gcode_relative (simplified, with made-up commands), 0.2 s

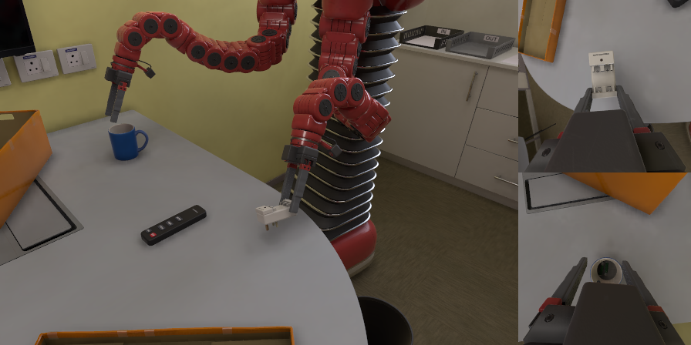R 768 -107 897, 43 5 -90, -6 -99 -8, 66. L 551 477 824, 50 30 -81, -14 -90 -42, 43. Camera 1009 1027 1344, -48 -71 -52, -83 56 0

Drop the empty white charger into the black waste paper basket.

T1 G91 G1 X5.6 Y0.0 Z4.5 A-0.4 B0.3 C0.0 S65.8
T2 G91 G1 X-35.2 Y33.5 Z1.4 A0.6 B2.9 C0.5 S33.4
